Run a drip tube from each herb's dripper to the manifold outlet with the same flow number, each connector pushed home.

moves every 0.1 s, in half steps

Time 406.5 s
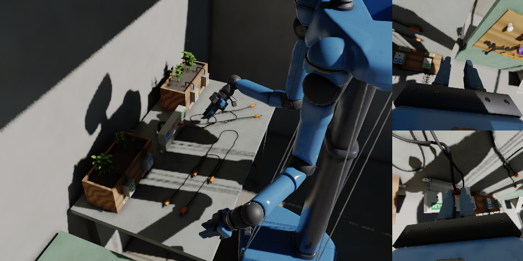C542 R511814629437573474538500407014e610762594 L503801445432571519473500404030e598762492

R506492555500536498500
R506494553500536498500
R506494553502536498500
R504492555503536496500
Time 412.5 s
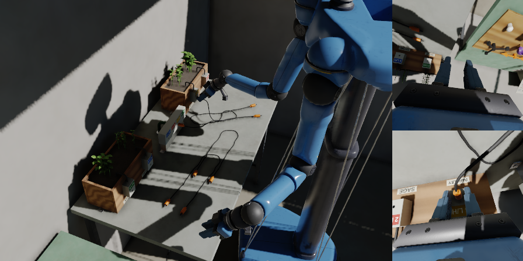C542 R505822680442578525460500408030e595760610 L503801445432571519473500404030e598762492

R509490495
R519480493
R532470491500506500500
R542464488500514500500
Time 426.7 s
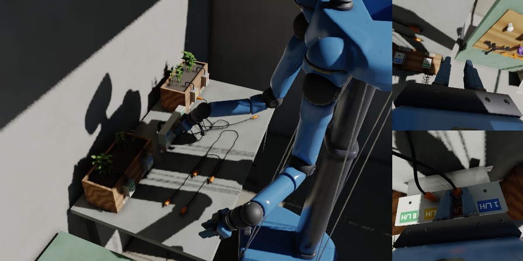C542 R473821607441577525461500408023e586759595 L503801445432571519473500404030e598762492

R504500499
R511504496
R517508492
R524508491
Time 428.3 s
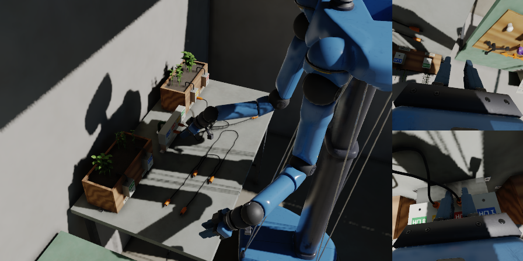C542 R482825604442578525461500408013e594761595 L503801445432571519473500404030e598762492

hold
hold
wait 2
R491498503
R483498508
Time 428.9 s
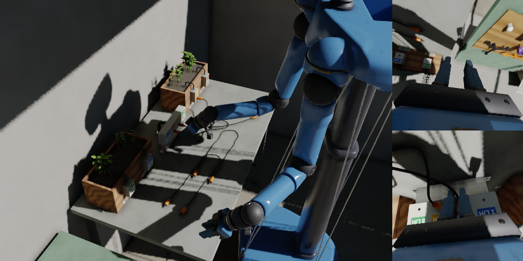C542 R481824604442577525461500408012e593761595 L503801445432571519473500404030e598762492

R480498509500500502500
R481498507
R481496507501500504500
R474492508503500507500
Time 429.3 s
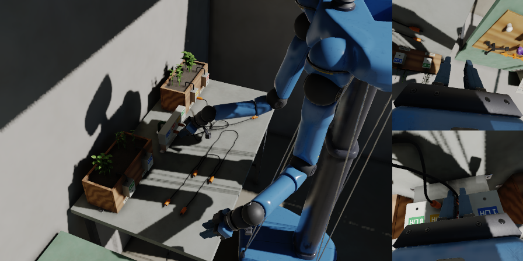C542 R479824605441577525461500408012e590760595 L504801445432571519473500404030e598762492

R470490512
R466492513501500506500
R466492513
hold
hold
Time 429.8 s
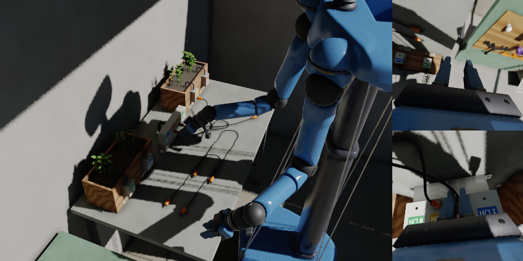C542 R479824605441577525461501408012e590760595 L504801445432571519473500404030e598762492

R485496506499502504500
R500500498498502500500
R505500497
hold
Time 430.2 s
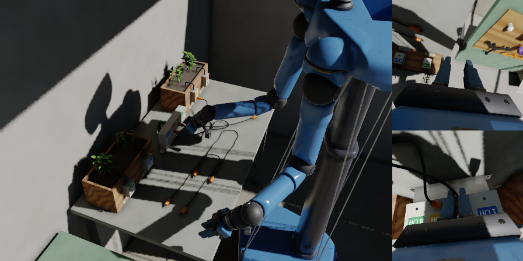C542 R479824605442578524461500408012e591761595 L502801446432571519473500404030e598762492

hold
hold
R500500500500500500500
hold
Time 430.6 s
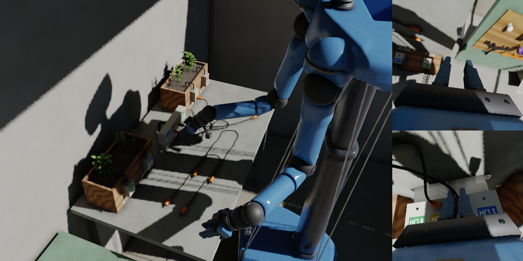C542 R479824605442577525461500408012e591761595 L503801445432571519473500404030e598762492

R500502500500500500513
hold
hold
hold
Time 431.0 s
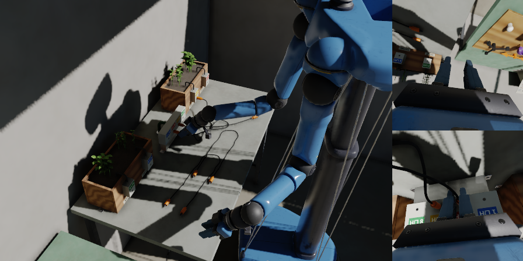C542 R479825605442577525461500408020e591761595 L503801445432571519473500404030e598762492

R500498500
hold
hold
hold
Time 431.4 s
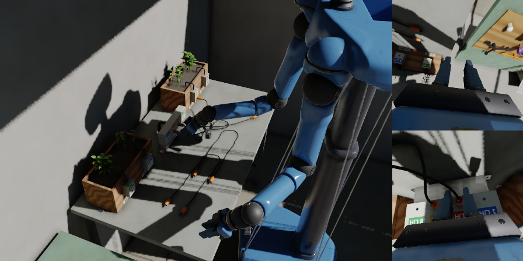C542 R479824605442577525461500408025e591761595 L503801445432571519473500404030e598762492

R509490497500500500506
R519480493500502500500
R537470493500508500500
R549460497500514500500
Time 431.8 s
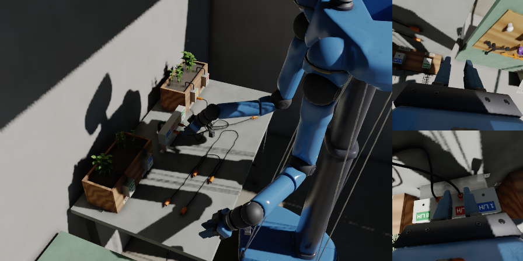C542 R485819604443578527457500410031e596761595 L503801445432571519473500404030e598762492

R555466508502524502500
R556478520502532502500
R552488530502536502500
R550494534504538503500
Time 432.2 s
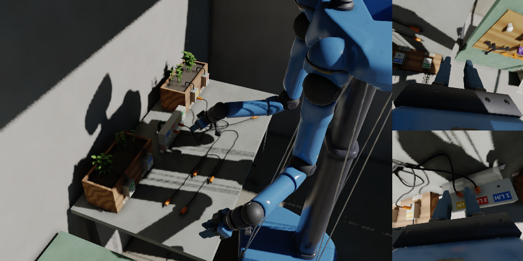C542 R497815608450576541436500423031e605762595 L503801445432571519473500404030e598762492

R547498535504538503500
R549500536502536502500
R549498536502536502500
R551498536504538501500
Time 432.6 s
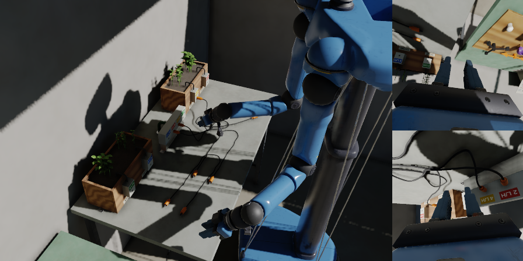C542 R508814616462574555417500444031e609762596 L503801445432571519473500404030e598762492

R552498534504538501500
R552498534502536500500
R552498534502538500500
R552498534502538500500
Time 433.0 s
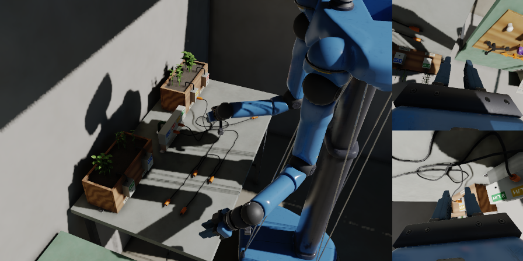C542 R520814624479573565405500470031e611762596 L503801445432571519473500404030e598762492

R552498534502536500500
R554498532502536500500
R554498532502538500500
R552498532500538500500
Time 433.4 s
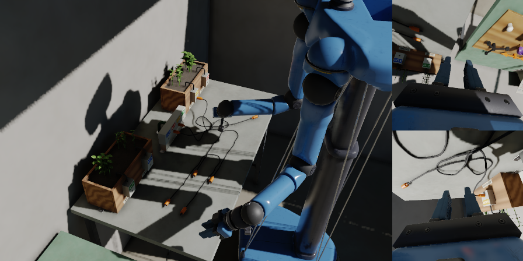C542 R532814631498573569400499498031e612762596 L503801445432571519473500404030e598762492

R550498530500538498500
R552498528500536498500
R552498528500536500500
R552498528500538500500
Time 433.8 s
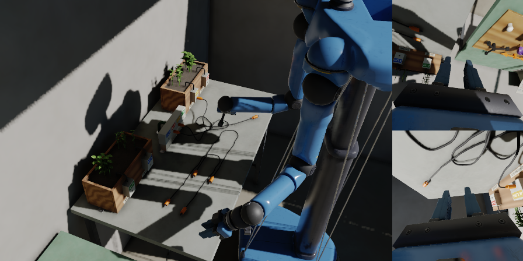C542 R543813638518573566404500527031e612762595 L503801445432571519473500404030e598762492

R552498530500538500500
R552498530498536500500
R550498528498536500500
R551498526500538500500
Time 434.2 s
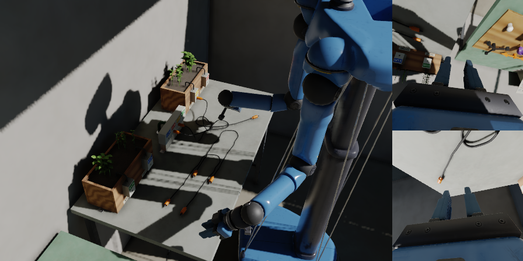C542 R555813644536574557415500553031e612762595 L503801445432571519473500404030e598762492

R551498526500538502500
R551500526498536502500
R551502526498536502500
R549502525498536502500
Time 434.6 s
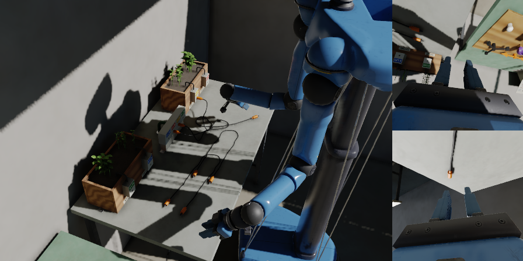C542 R566813650549575544434500575031e611762595 L503801445432571519473500404030e598762492

R547506523500536502500
R545512523500536502500
R543518523498534502500
R539518520500528502500
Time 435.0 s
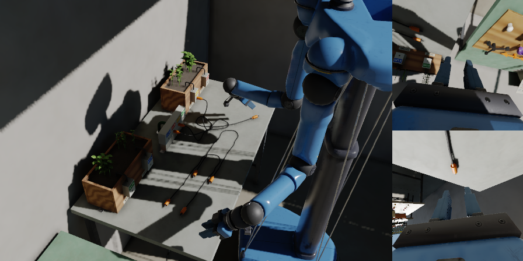C542 R576817655558577528456500590031e609762595 L503801445432571519473500404030e598762492

R530514515500518500500
R519510509500510500500
R509506505
hold
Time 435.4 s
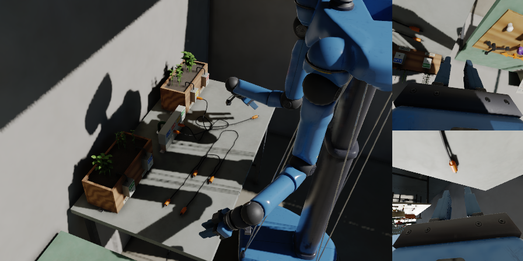C542 R580819657560577524463500593031e609762596 L503801445432571519473500404030e598762492

R500498500500500500500
hold
R500502500
R500518500500498500500
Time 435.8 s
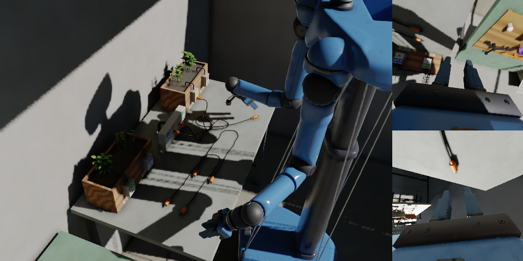C542 R580819657559577524462500593031e609762596 L503801445432571519473500404030e598762492

R500538498500496500500
R501558496500494500500
R502570498500492500500
R508564501500494500500
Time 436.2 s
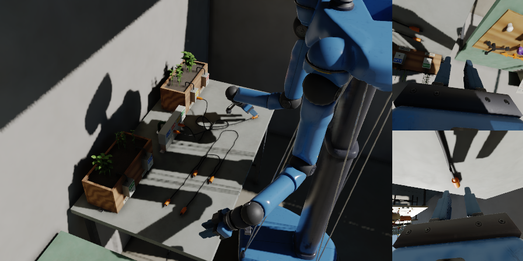C542 R581833657559576527458500591031e608762596 L503801445432571519473500404030e598762492

R514548504
R512530504
R508516503
hold
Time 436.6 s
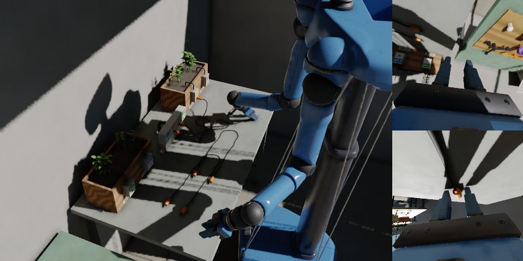C542 R583839658559576527458500591031e607762597 L503801445432571519473500404030e598762492

hold
hold
hold
R500500500500500500470
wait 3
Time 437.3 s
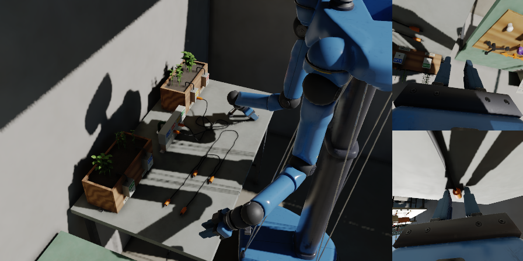C542 R583839658558576527458500591021e607762597 L503801445432571519473500404030e598762492

hold
hold
hold
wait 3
R500488502500498500500
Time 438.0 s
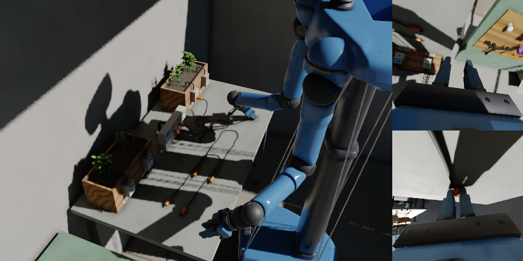C542 R583838658558576527458500591015e607762597 L503801445432571519473500404030e598762492

R497476504500496500500
R495464505500488500500
R493454509500478498500
R492454511503472496500
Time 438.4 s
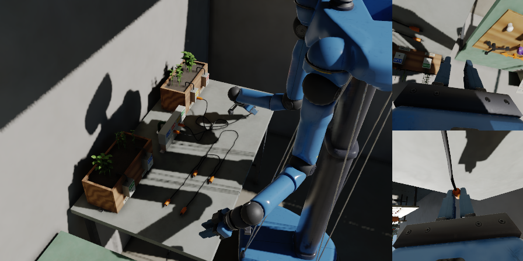C542 R581830659555576534447500585015e610762594 L503801445432571519473500404030e598762492

R490456513503466496500
R488460514502464498500
R483464518502464498500
R479470521502464498500
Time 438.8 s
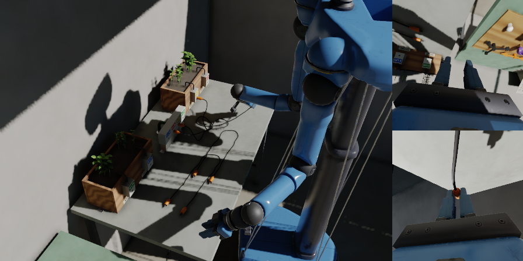C542 R578821663544575550426500567014e616762590 L503801445432571519473500404030e598762492

R474474524502464498500
R470480528502464498500
R468486528502464498500
R467490530502464498500
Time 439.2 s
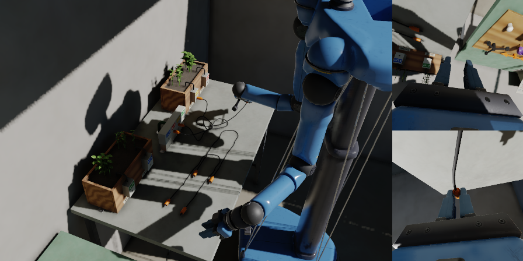C542 R571817669530573561410500544014e619761589 L503801445432571519473500404030e598762492

R465490529502464500500
R463492529502464500500
R463494529502462500500
R463494529502462500500
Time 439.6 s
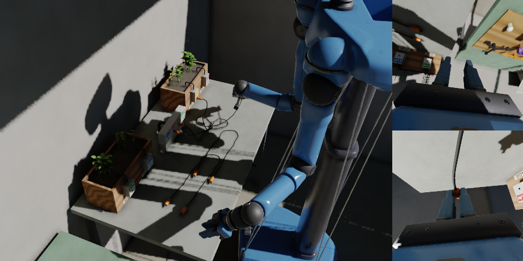C542 R563816676511572568401500517014e619761588 L503801445432571519473500404030e598762492

R464494527500464500500
R464494525500464500500
R464494525500464500500
R464494527500464500500
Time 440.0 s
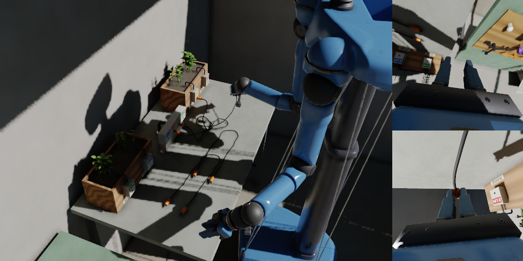C542 R555815681493572569401501489014e618761587 L503801445432571519473500404030e598762492

R464494527500464502500
R464494525498464500500
R464494523498464500500
R464494523498464500500
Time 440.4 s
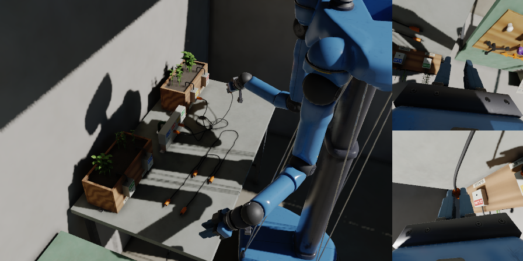C542 R547813687474573563407500462014e614762589 L503801445432571519473500404030e598762492

R464494523498462500500
R464492523498462500500
R466494523498464498500
R466496523498464498500
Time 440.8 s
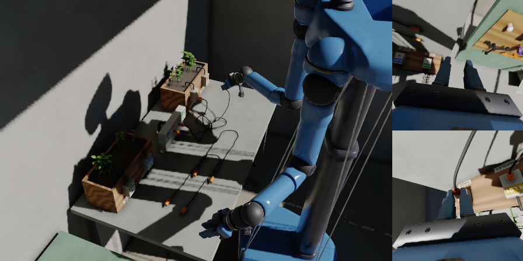C542 R539812692458574552422500438014e609762595 L503801445432571519473500404030e598762492

R466496523498464498500
R468498524498464498500
R470502524498462498500
R472506524498464498500
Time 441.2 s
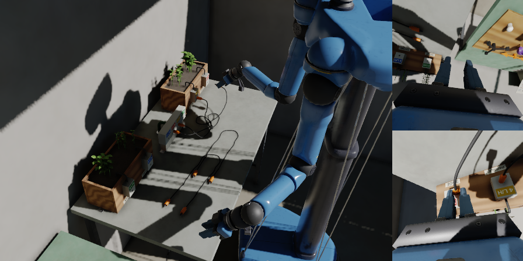C542 R532812698446575538442500418014e603762605 L503801445432571519473500404030e598762492

R474510526498466498500
R476510527498470498500
R478510525500478498500
R485508518500488498500
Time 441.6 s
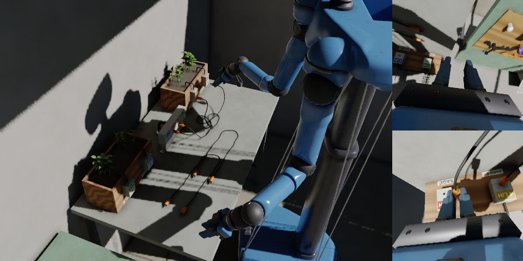C542 R526815703441576526459500409014e598759617 L503801445432571519473500404030e598762492

R492506511500494500500
R497502506
hold
hold
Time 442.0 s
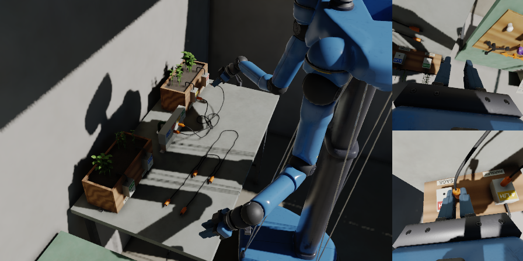C542 R526815705440576525461500408014e597758619 L503801445432571519473500404030e598762492

R501506510
R500514524
R504518539
R505524545
